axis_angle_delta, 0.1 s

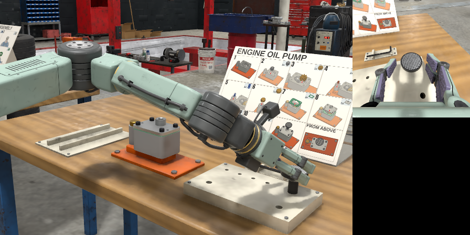R 879 -86 90, 82 15 -55, 18 -98 0, 72. Base. Camera 334 -716 420, 40 87 -28, 91 -41 1

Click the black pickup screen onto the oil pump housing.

position: 1.1 0.2 -1.1
